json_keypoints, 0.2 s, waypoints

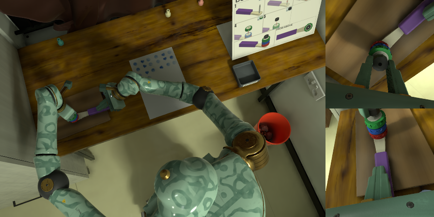R 602 51 43, 22 74 -63, 96 -28 0, 0. L 646 166 85, -1 0 -100, -97 -23 1, 25. Base. Camera 167 58 1223, 22 -17 -96, -63 -78 0
{"right": {"points": [575.9, -37.8, 119.2, 592.4, 54.0, 43.1, 611.6, 48.4, 43.0]}, "left": {"points": [647.0, 166.1, 205.3, 623.8, 161.0, 85.5, 667.6, 171.4, 85.1]}, "base": [0.0, 0.0, 0.000]}

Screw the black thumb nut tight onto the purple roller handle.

{"right": {"points": [577.0, -36.8, 113.1, 592.9, 54.0, 35.7, 612.1, 48.3, 35.5]}, "left": {"points": [650.5, 165.8, 204.7, 631.9, 169.6, 84.9, 665.1, 161.9, 84.4]}, "base": [0.1, -0.1, 0.000]}
